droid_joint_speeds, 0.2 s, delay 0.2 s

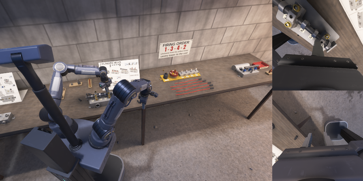R joints 29 11 9 105 -24 59 -100, 382 -386 186, 0 0 -100, -100 -1 0, 40. L joints -1 56 45 83 -54 76 127, 493 -3 148, 0 0 -100, 92 -40 0, 0. Torso joints 577. Base. Camera -348 -550 1037, 70 22 -68, 28 -96 -2

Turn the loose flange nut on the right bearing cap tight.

[0.00, -0.03, 0.01, 0.00, 0.01, 0.02, 0.00, 0.64, 0.06, -0.22, 0.06, 0.52, 0.04, -0.15, 0.31, 1.00, -0.007, 0.000, 0.000, 0.00]
